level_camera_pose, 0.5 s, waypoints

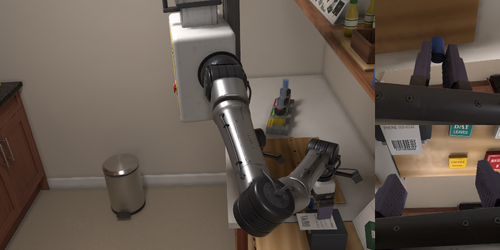R 315 795 894, 0 100 0, 8 0 -100, 94. L 173 930 1206, 0 100 -1, -39 0 -92, 18. Base. Camera 1861, -4 49 87, 100 8 0
R579699474500600500508500400094 L543733552500600499461500408018 B500500500

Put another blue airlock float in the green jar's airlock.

L561717597500600500463500407016
